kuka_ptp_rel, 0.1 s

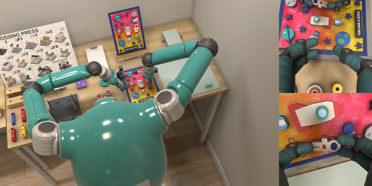R joints 85 73 -97 119 71 -60 81, 408 -259 13, 13 -2 -99, 98 -17 13, 36, tips 0 -27 130, 12 25 130, -12 26 131. L joints 78 32 -71 104 -106 55 -94, 387 -123 79, 1 -58 -81, -100 -1 -1, 26, tips 0 22 145, 12 -21 146, -12 -21 147. Torso joints 472. Base. Camera -483 -23 1381, 52 -10 -85, -26 -96 -4

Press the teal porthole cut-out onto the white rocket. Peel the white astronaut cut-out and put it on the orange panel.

R: GRIP(32.6)
R: SET_thumb({thumb_x 0.0, thumb_y -2.9, thumb_z 1.4})
R: SET_middle({middle_x 0.0, middle_y 1.0, middle_z 0.0})
L: GRIP(26.3)
